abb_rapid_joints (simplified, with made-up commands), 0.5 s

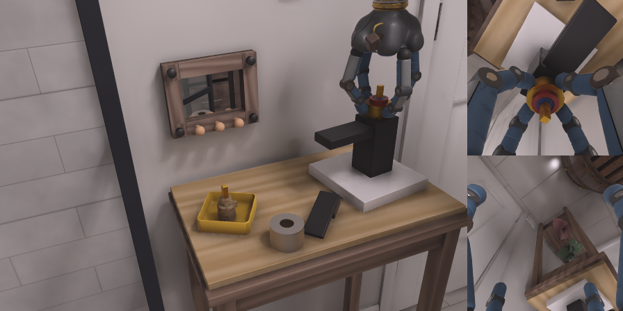R joints 52 45 -106 115 43 -97 -23, 496 -89 167, 0 0 -100, 0 100 0, 195, tips 0 -110 179, 109 0 179, 0 109 179, -109 0 179. L joints -56 39 81 99 -40 -102 -136, 640 222 190, 1 1 -100, 24 97 1, 47, tips 0 33 178, 33 0 178, 0 -34 178, -34 0 178. Torso joints 540. Base. Camera 112 815 485, 79 -39 -46, -48 -88 -7
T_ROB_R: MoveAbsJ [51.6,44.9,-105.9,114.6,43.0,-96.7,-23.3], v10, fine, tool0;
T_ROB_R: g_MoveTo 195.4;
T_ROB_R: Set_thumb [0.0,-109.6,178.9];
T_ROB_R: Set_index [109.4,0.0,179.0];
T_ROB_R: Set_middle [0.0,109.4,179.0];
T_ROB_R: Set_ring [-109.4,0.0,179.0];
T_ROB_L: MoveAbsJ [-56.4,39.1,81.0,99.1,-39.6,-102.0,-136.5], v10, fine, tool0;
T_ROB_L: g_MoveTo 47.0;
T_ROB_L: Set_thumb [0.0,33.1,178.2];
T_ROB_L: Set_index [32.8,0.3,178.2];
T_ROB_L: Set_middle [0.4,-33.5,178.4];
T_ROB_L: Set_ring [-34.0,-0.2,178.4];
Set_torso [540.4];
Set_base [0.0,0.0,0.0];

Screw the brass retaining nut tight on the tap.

T_ROB_L: MoveAbsJ [-57.3,44.1,86.3,99.3,-44.6,-98.3,-113.9], v50, fine, tool0;
T_ROB_L: g_MoveTo 54.6;
T_ROB_L: Set_thumb [0.0,37.6,178.4];
T_ROB_L: Set_index [36.9,-0.4,178.6];
T_ROB_L: Set_middle [-0.6,-37.6,178.8];
T_ROB_L: Set_ring [-38.3,0.6,178.6];
Set_base [0.0,0.1,0.0];
